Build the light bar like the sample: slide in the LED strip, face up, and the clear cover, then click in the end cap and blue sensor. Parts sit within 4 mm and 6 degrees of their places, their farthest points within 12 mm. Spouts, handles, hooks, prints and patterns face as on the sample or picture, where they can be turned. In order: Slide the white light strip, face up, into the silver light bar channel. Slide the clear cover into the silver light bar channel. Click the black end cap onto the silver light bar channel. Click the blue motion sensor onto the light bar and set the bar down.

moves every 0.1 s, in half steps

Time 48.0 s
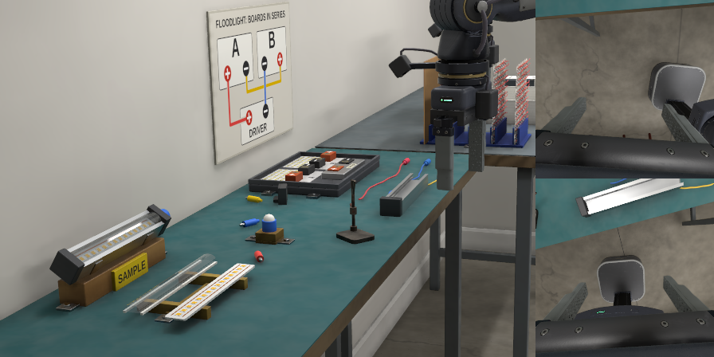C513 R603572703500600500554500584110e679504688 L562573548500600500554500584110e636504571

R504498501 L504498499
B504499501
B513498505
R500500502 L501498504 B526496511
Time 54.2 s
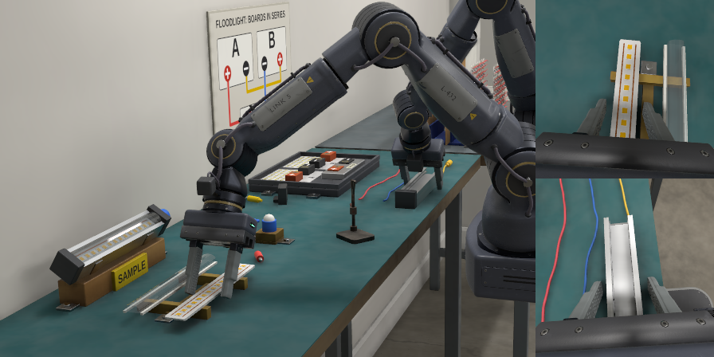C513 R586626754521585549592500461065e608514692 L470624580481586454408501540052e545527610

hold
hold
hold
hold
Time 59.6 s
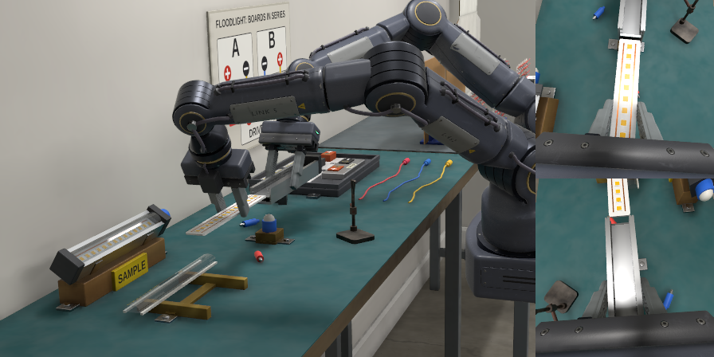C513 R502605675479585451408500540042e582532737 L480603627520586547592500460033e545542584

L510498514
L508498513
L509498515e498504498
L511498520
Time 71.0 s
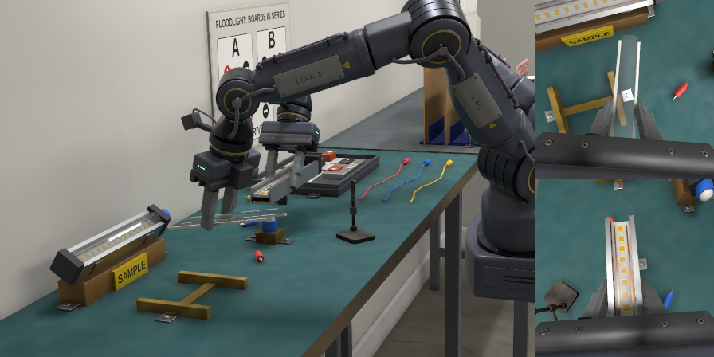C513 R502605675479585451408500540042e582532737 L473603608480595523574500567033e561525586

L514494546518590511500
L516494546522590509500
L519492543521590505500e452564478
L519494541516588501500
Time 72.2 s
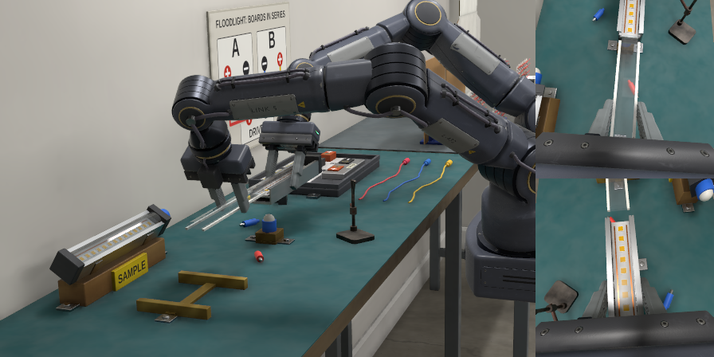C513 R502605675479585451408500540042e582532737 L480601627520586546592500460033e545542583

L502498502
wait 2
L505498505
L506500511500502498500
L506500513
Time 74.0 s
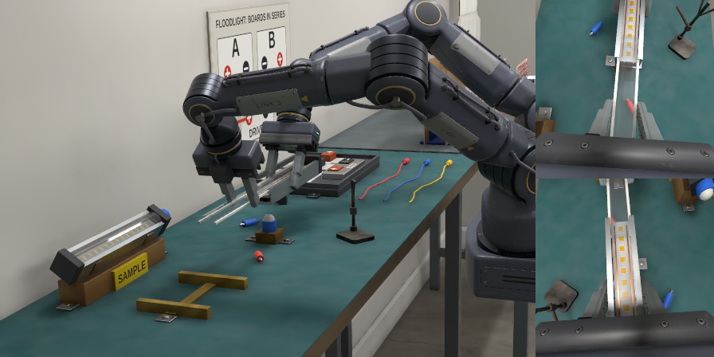C513 R502605676479585451408500540042e582532737 L485601638521586546591499459033e546539585

L530496562
L530496560
L527496552
L518496534
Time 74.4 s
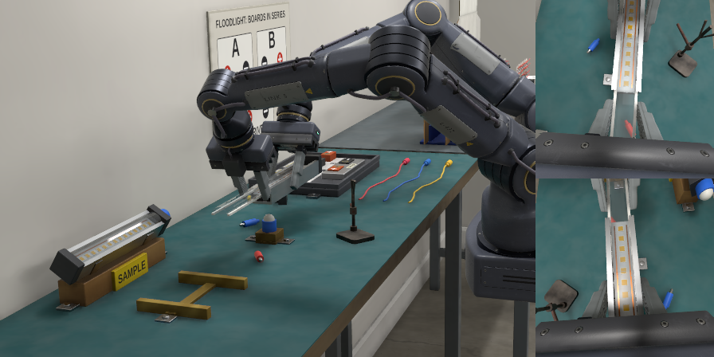C513 R502605676479585451408500540042e582532737 L490601649521587546591499460033e547536588

hold
hold
L502498502
L502498502500500500519
hold
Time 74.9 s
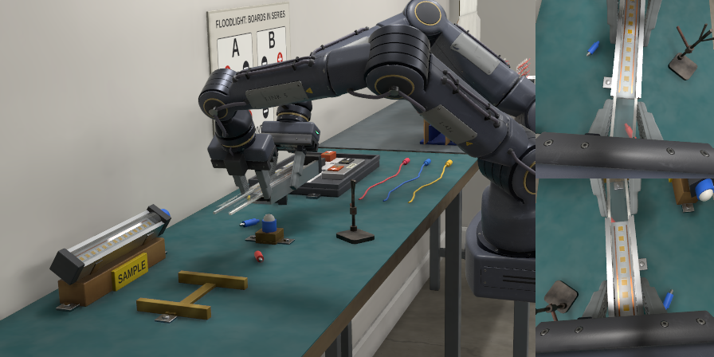C513 R502605675479585451408500540042e582532737 L491601650521586546591499460033e547536588

hold
hold
hold
hold
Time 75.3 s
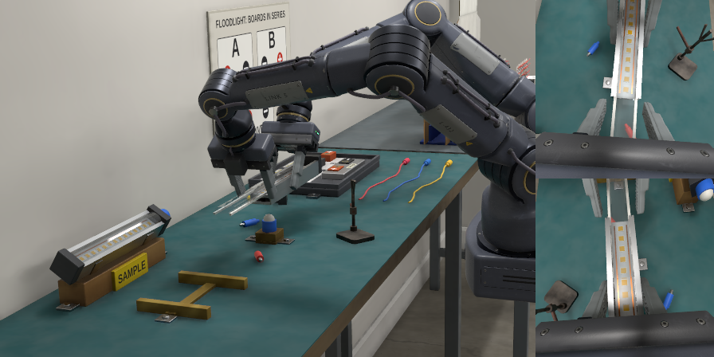C513 R502605675479585451408500540042e582532737 L491601650521586546591499460052e547536588

L502498498
L498500486496500503500
L489502471491500506500
L476506443481500509500
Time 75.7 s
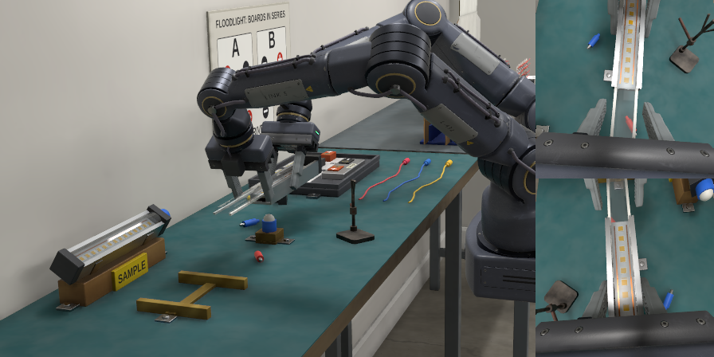C513 R502605675479585451408500540042e582532737 L489602646519589542591499460052e547536588

L466508416472500513500e500500502
L459510401466500516500e500500502
L456510396464500516500
L456508394464500516500
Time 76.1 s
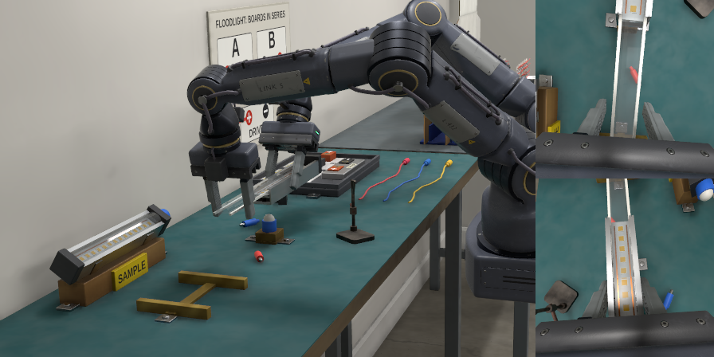C513 R502605675479585451408500540042e582532737 L479604624509598518592499460052e548535589

L461508397464500516500
L484504415472500513500
L508502436481500509500
L527500467
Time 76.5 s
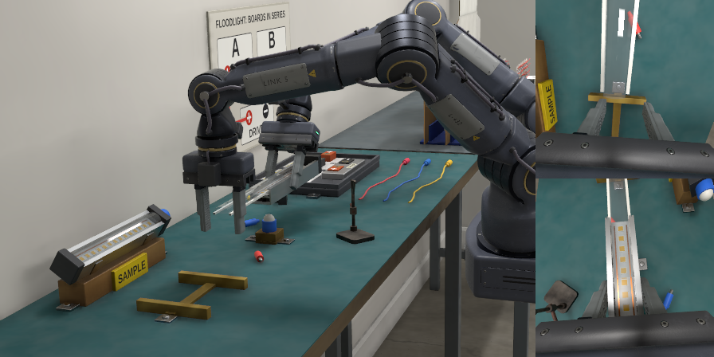C513 R502605675479585451408500540042e582532737 L477606607501600501592499460052e550532588

L536498494
L534498521
L527498540
L527496556
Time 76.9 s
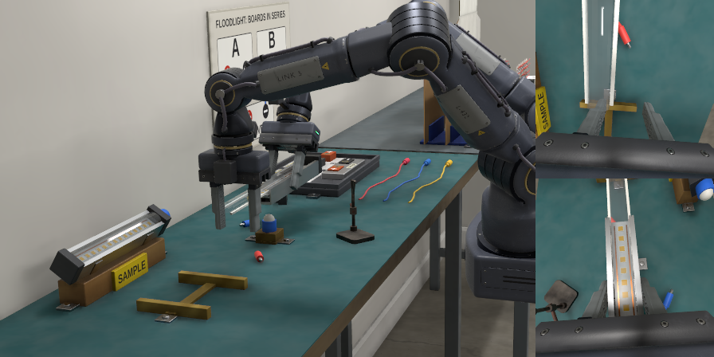C513 R502605676479585451408500540042e582532737 L482606611501600500592500460052e555528588

L534498569
L537498579e500490514
L538496581
L538498581500502500500
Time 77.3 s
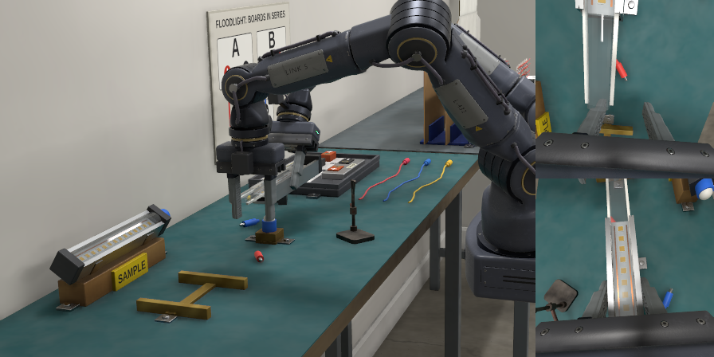C513 R502605676479585451408500540042e582532737 L490606628501600500592500461052e556525591

L538498583
L538498581
L537496579
L531498564
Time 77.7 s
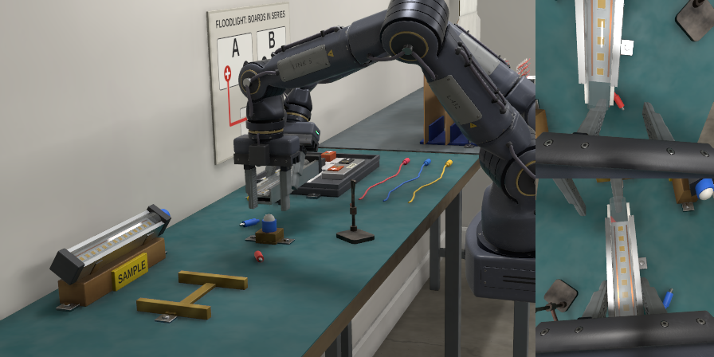C513 R502605676479585451408500540042e582532737 L496606642500600500592499460052e555523596

L522498547
L516498534
L512498524
L510498514
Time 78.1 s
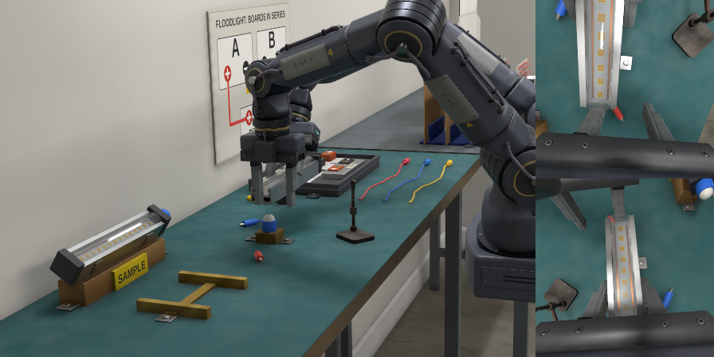C513 R502605676480585451408500540042e582532737 L499606649500600499592499461052e554523599

hold
hold
hold
R508496511 L506496509502502500514
R517496532
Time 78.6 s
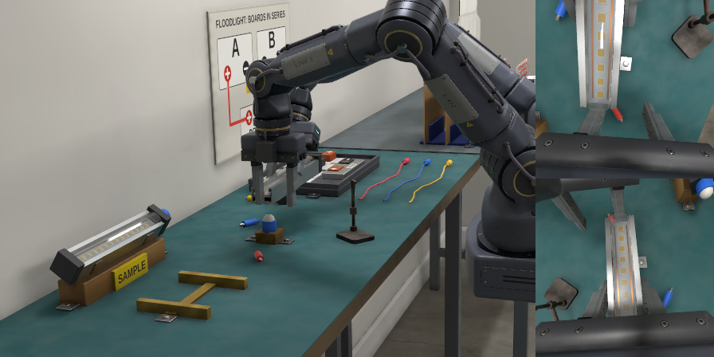C513 R502605677479585451408500540042e583531738 L499606649501600500592499461052e554523599

R528498558
R535498575 L503500508500498500500
R539496587 L505502532502482500500
R542496596 L508502562506464499500
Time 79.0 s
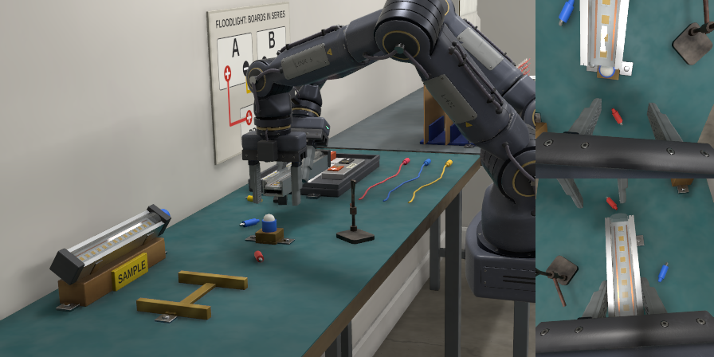C513 R508605689479585451408500540042e590528748 L499606651501600500593499463066e553523600

R543498598 L508502588506448499500
R541498601 L509504604506436499500e464514553
R538498597 L510506610504432499500
R540498597 L510506610504430501500
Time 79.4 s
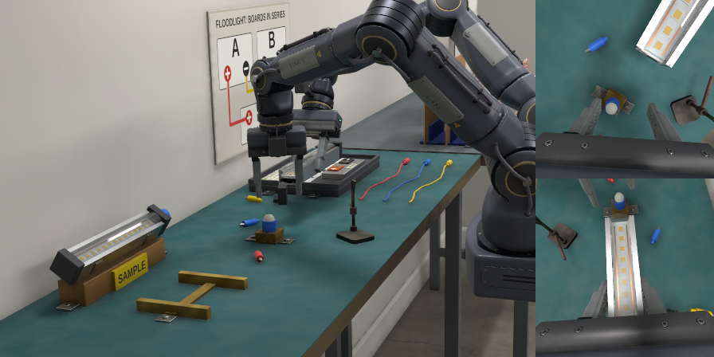C513 R517605713479584451408500540042e600526760 L501607674500600505600499509066e547525611

R543498598 L510506612502428502500
R541496599 L510506610502430502500
R538496595 L508506608505432503500
R540496597 L508506608507430507500
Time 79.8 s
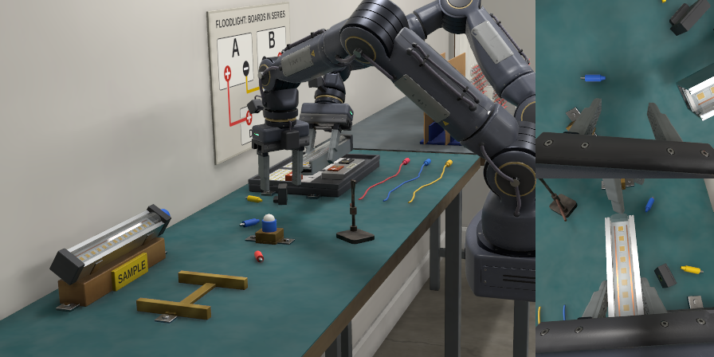C513 R525604735479584451408500540042e611526768 L502609698496600506581500558066e543527630

R540498595 L507504606510430511500
R540498597 L505504607510430513500e508516588
R539498599 L504506611509430515500
R538498595 L505506605507432517500
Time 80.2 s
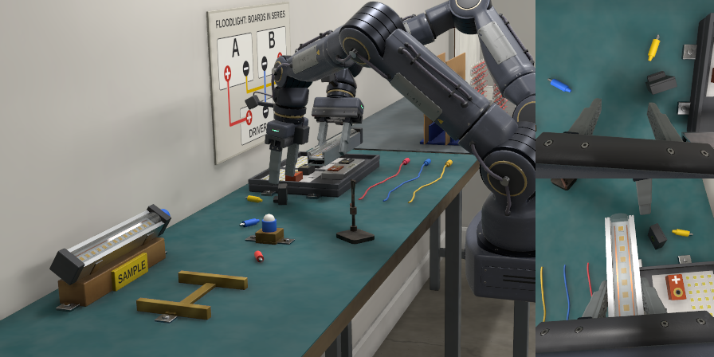C513 R532605754479584451408500540042e618527773 L503610719486599507547500588066e545530650

R537498591 L504502588507442515500
R537496587 L505502568504452512500
R530496570 L502500536503472506500
R520498549
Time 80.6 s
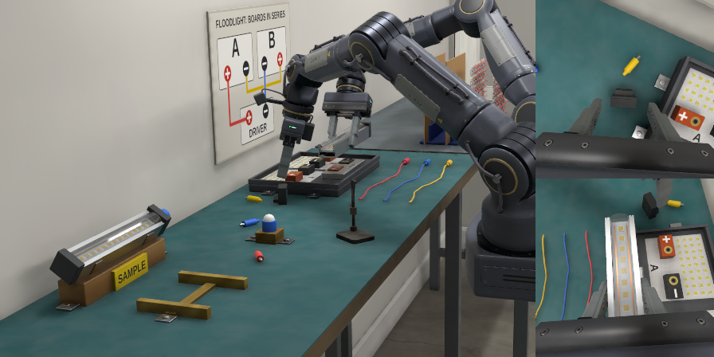C513 R541604775479584451408500540042e623529777 L504611738474597501508501600066e551535667

R512498524
R505496505
hold
hold
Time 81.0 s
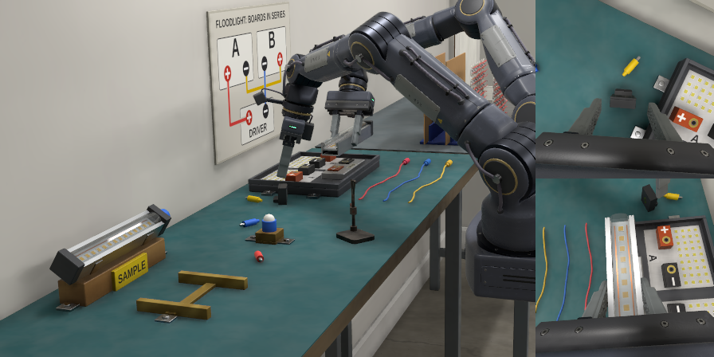C513 R542604779479585451408500540042e623530778 L504611737474597502508500600066e551535667

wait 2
R499498496 L501500496
R499498494 L499500492
R499496494
hold
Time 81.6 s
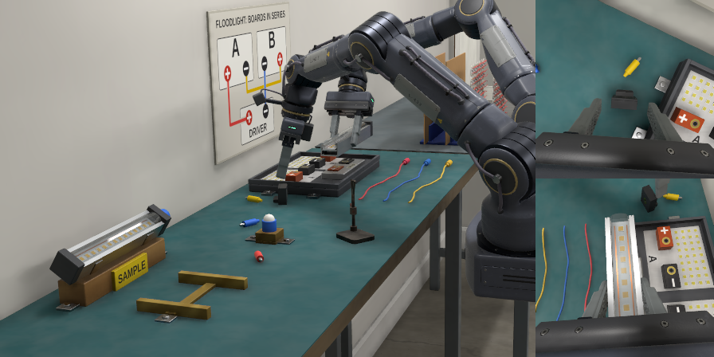C513 R541605778479585451408500540042e623530778 L503611737474597502508500600066e550535666

hold
L502520498
L502542500
L500554498
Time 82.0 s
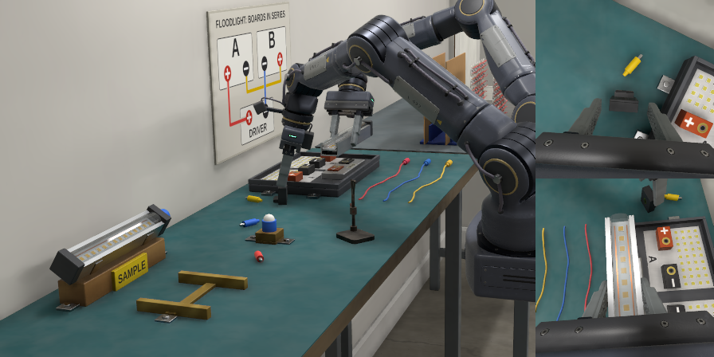C513 R541605778479585451408500540042e623530778 L503618737474597502508500600066e550536667

L500552498
L502542498
L502528498
L502512498
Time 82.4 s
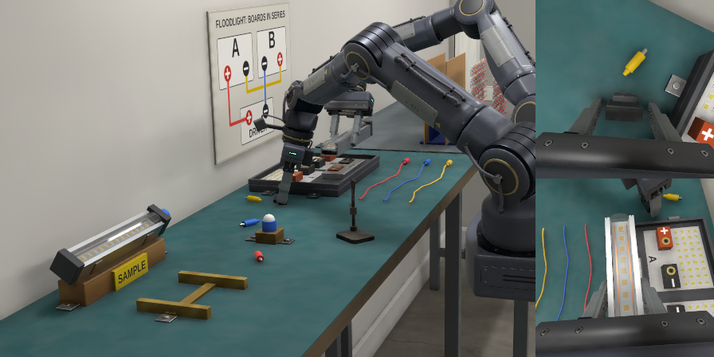C513 R541605778479585451408500540042e623530778 L503626737474597502508500600066e548540669

hold
L502498498
hold
L502498498500498500473
hold
L502500498
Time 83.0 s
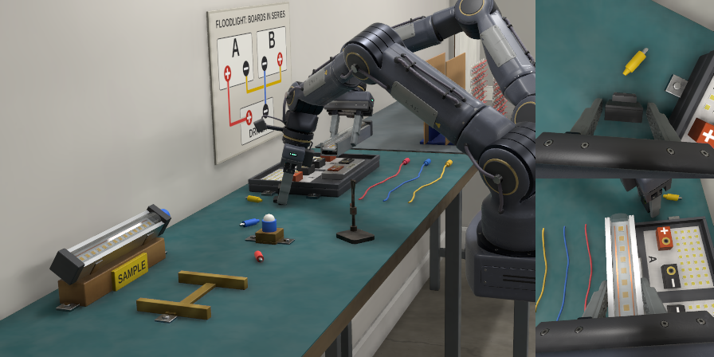C513 R541605778479585451408500540042e623530778 L503626737474597502507500600056e548540669

hold
L501500496
hold
L501500496500500500493
L501500496500500500504
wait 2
L502480498
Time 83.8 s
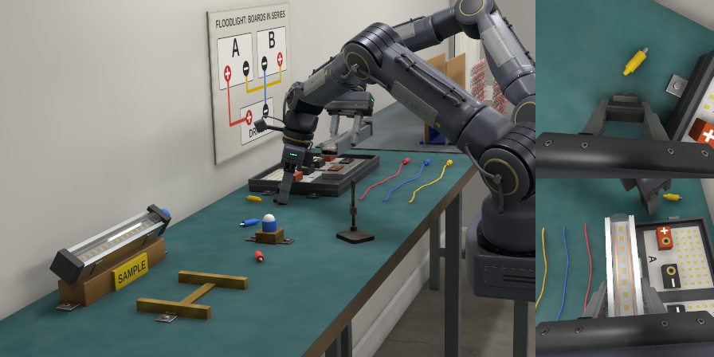C513 R541605778479585451408500540042e623530778 L503626737474597502507500600044e548540669

L502456498500502500500
L504428499500514500500e503478479
L512418498500530498500e499474470
L520434497499554494500e492480465
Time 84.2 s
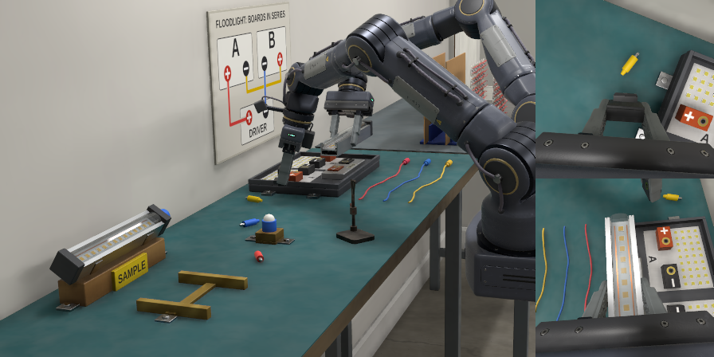C513 R541604778479584451408500540042e623530778 L504613737475597504518500598044e549535665

L530462497496574488500e482494466
L532480497492582487500e475508474
L532484497492586487500
L532488497495586493500
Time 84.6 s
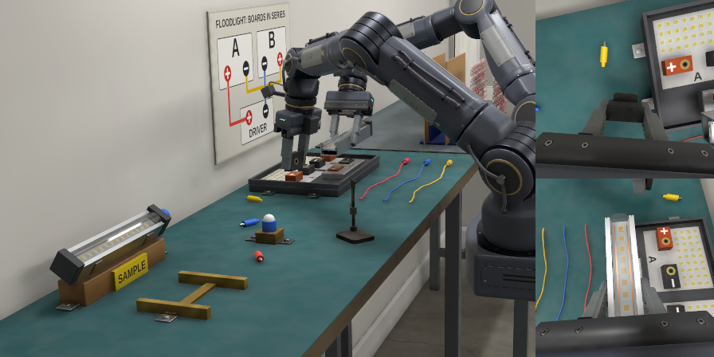C513 R541604778479585451408500540042e623530778 L511607737489599511570500571044e545535658

L534486496498588498500
L532486497504588501500
L530484499512588502500
L532486499516588501500
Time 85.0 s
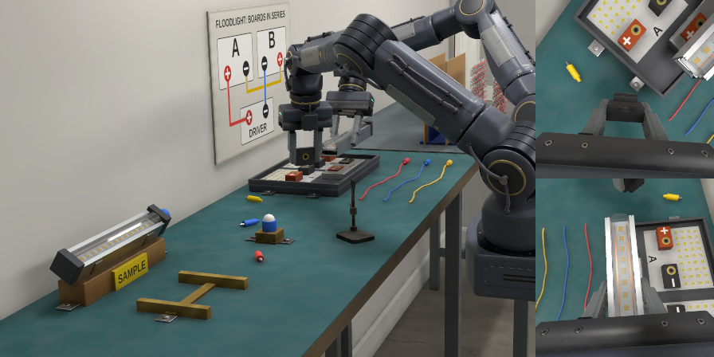C513 R541605778479584451408500540042e623530778 L517605737498598518599500514044e542535652

L535486502516584499500e473522470
L532488511510566498500
L529492517504548499500
L524496520502526500500
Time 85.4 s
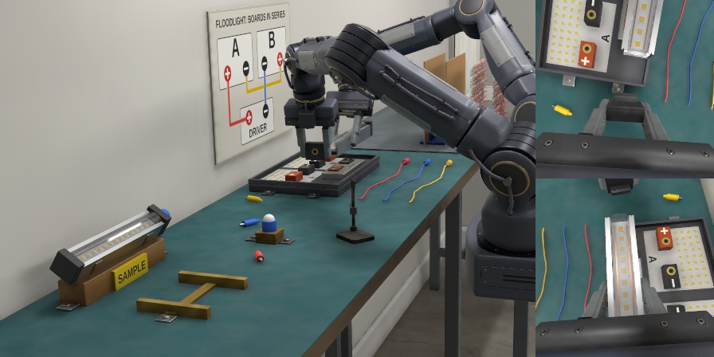C513 R541605778479585451408500540042e623530778 L524603740510597524593500463044e538539650

L515498518
L508498513
L505498507500500500500
L502498502
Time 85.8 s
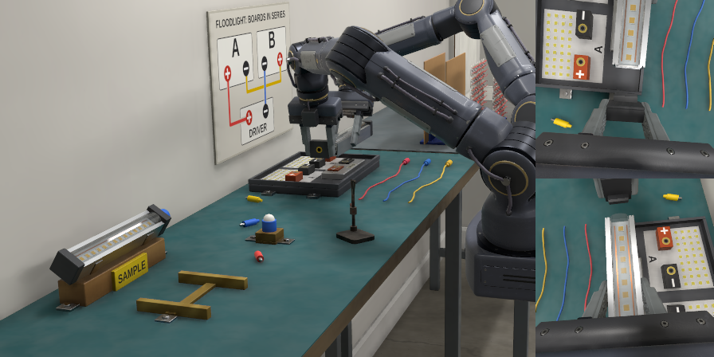C513 R541605778479585451408500540042e623530778 L526603743511596524592500460044e539540653

hold
hold
L508508511
L514514526
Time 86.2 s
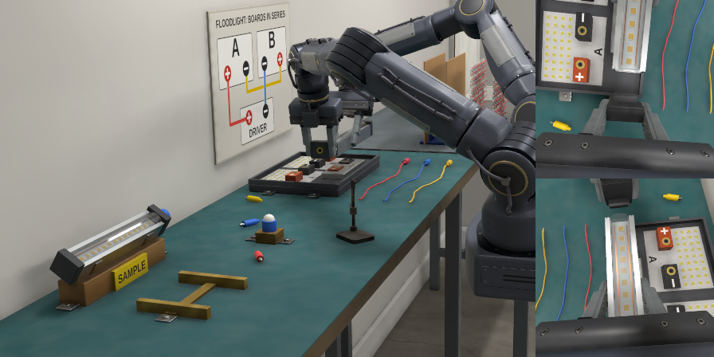C513 R541604778479585451408500540042e623530778 L527603744511596524592500460044e539541654

L517512530
L512502524500500502500
L511498516
L508498511
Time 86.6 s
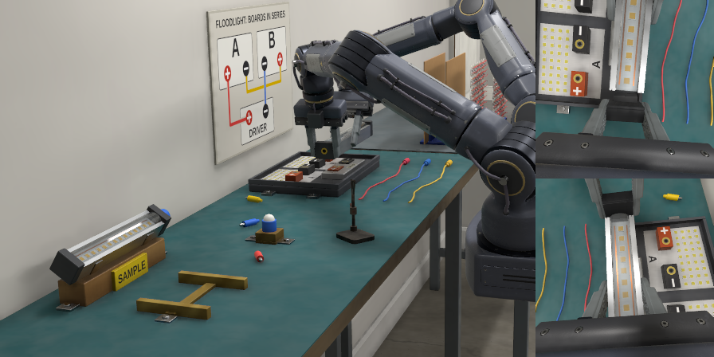C513 R541605778479585451408500540042e623530778 L530605751510597524592500460044e541542660

L506498509
L506498509
L508498511
L508498511
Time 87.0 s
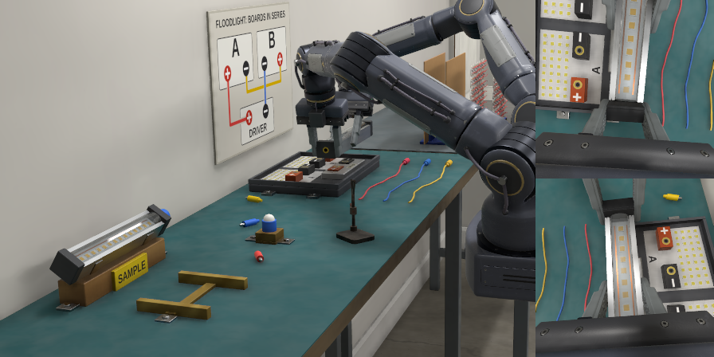C513 R541605778479585451408500540042e623530778 L531605753510597524592500460044e542543663

L508498511
L508498513
L511498516
L511498516
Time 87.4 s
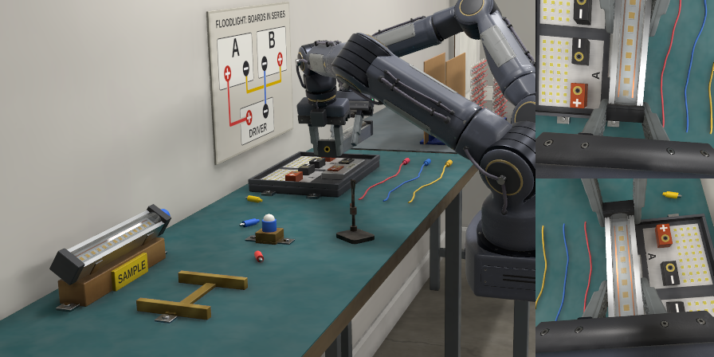C513 R542605780479585451408500540042e623530778 L531605756510597524591500459044e542544665

hold
L510498509
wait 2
L501498494
L497498480
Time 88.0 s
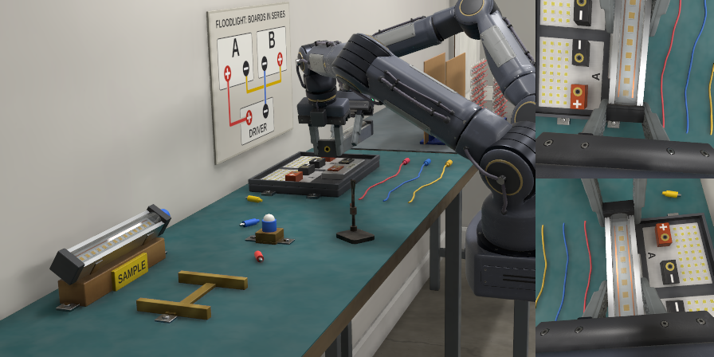C513 R542605780479585451408500540042e623530778 L531605756510597524591500459044e542544665

L495498483
L498498490
hold
L499498496
L499498496500500500513
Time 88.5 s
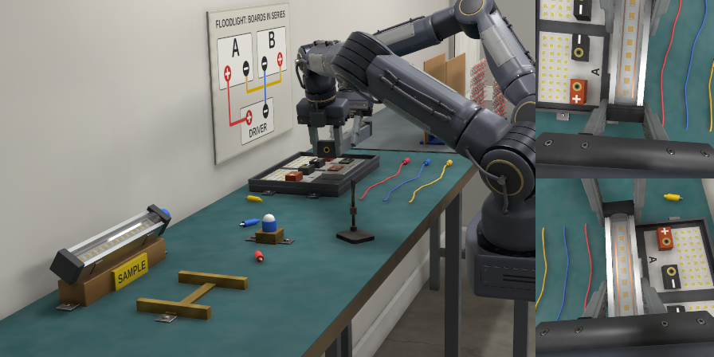C513 R541605778479585451408500539042e623530778 L531605754510597524591500459044e542543663

hold
hold
hold
L499498492
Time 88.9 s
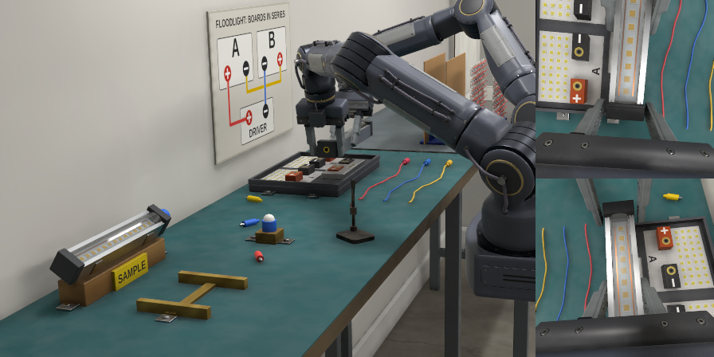C513 R541605778479585451408500540042e623530778 L531605754510597523591500459057e542543663

L489498471
L479498447500498500500e480492453
L469500422498494500500e477486435
R501496494 L464500407494490503500e484478426
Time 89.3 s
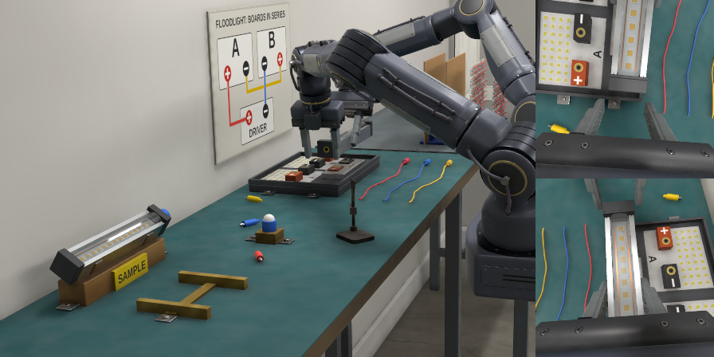C513 R541605778479585451408500540042e623530778 L526605744510597523592500461057e539541654

R494494479498500502500 L461502399492486503500
R487490460496500503500 L461504397492484501500
R477486435492500503500 L463504397490482502500
R470484416491500506500 L463504397490482504500
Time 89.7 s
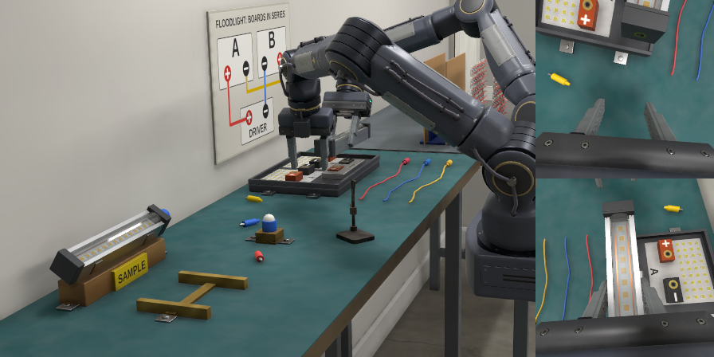C513 R538603770477582448408500540042e622529777 L518606722505598518596500473057e538535637

R466482404489500506500 L463504401490484504500
R463480397489500506500 L461504399490482502500
R462480395487498506500 L461502397490482500500
R463480397487498506500 L463504399490482502500e509490446
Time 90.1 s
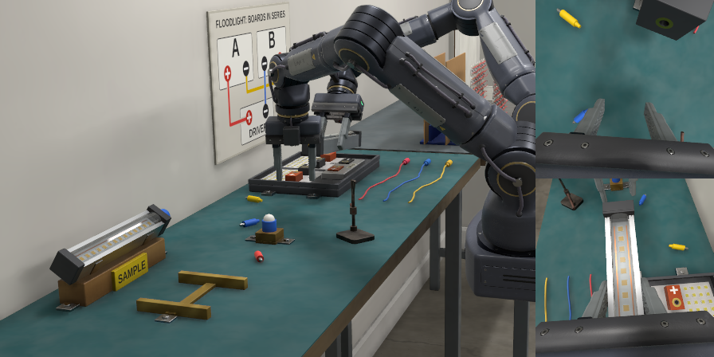C513 R531600751474577442408500540042e619528774 L510607703502599513599500484057e541530624

R463482399487500506500 L465504400490484502500
R465482396487500504500 L463504401490484500500
R465480400489500506500 L463504399490482500500
R466482406489500506500 L466504402492482501500
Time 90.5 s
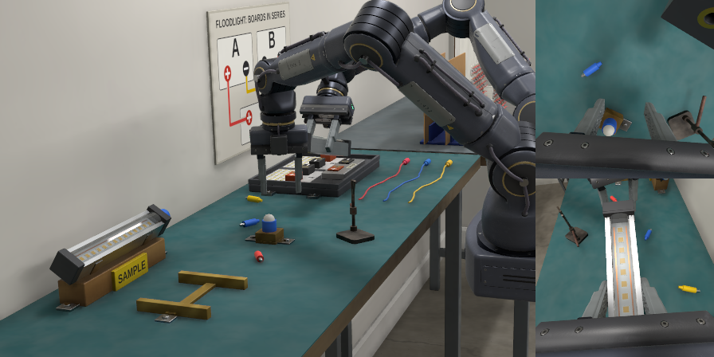C513 R522597727471569434408500540042e612528772 L501608679500600505600500499057e544527614

R473484421491500506500 L470502414492486501500
R481488444492500503500 L477500435494490499500
R491492471 L488500463496494499500
R499494492
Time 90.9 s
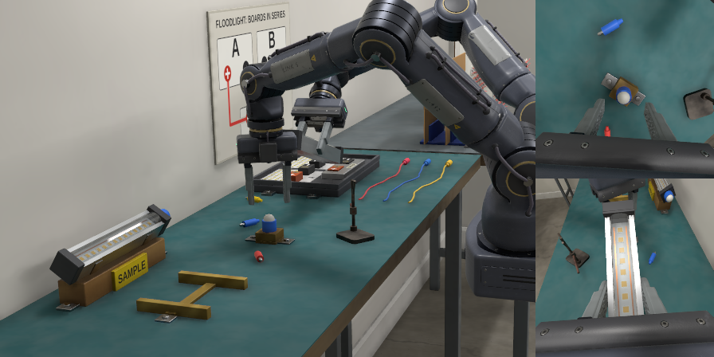C513 R517595713470564429408500539042e607530770 L496609664501600501600499507057e546526608

R502496502 L502498500
hold
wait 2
R502498502 L502498502
R505498503
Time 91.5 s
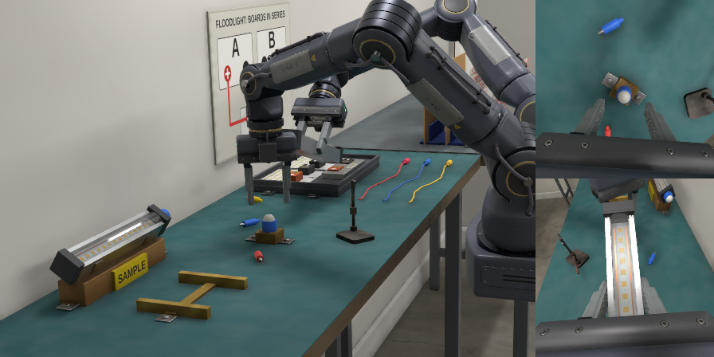C513 R517594713470564430408500539042e607530770 L496609664500600500600500507057e546526609

L502498502
hold
hold
hold
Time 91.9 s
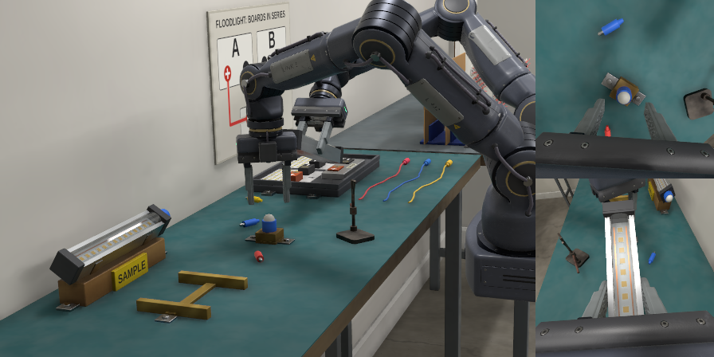C513 R517595714470564430408500539042e607530770 L496609664500600500600500507057e546526609

L504518499
L504538501
L504546501
L502544500
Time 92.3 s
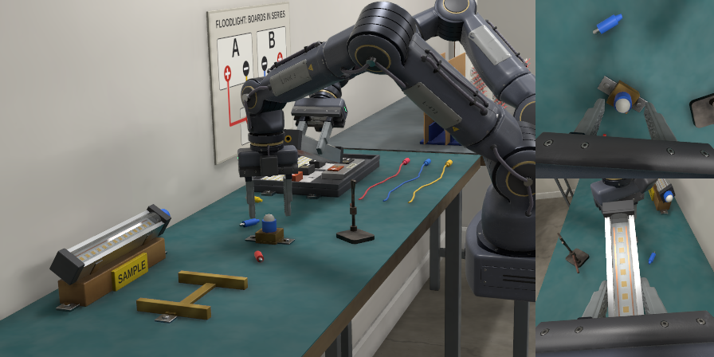C513 R517595714470564430408500539042e607530770 L496617665500600500600500507057e544528609

L502534500e484518501
L502526500e488516500
L502512500e494508501
Le496504501
